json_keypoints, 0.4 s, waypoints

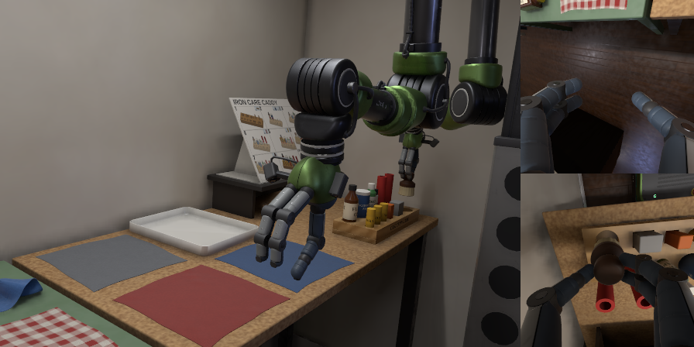R 281 -485 967, 0 2 -100, 1 100 2, 27, tips 0 -22 145, 12 22 147, -12 22 146. L 93 552 1002, 2 52 -86, -3 -86 -52, 60, tips 0 39 145, 12 -38 146, -12 -38 146. Base. Camera -210 1039 1226, 58 -79 -19, -80 -60 6
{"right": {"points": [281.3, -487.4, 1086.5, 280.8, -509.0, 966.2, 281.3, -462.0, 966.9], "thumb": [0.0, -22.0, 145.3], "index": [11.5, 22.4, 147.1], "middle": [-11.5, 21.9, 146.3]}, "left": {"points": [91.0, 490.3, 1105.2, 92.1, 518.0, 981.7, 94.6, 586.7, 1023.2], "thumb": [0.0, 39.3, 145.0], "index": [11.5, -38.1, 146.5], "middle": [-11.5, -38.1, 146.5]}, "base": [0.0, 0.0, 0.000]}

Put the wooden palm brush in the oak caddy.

{"right": {"points": [280.6, -486.8, 1045.1, 280.4, -501.7, 925.0, 280.8, -469.2, 925.3], "thumb": [0.0, -10.4, 141.5], "index": [11.5, 11.2, 144.0], "middle": [-11.5, 13.8, 143.5]}, "left": {"points": [91.0, 490.5, 1105.1, 92.1, 518.0, 981.5, 94.6, 587.0, 1023.2], "thumb": [0.0, 39.5, 145.0], "index": [11.5, -37.9, 146.5], "middle": [-11.5, -37.9, 146.5]}}
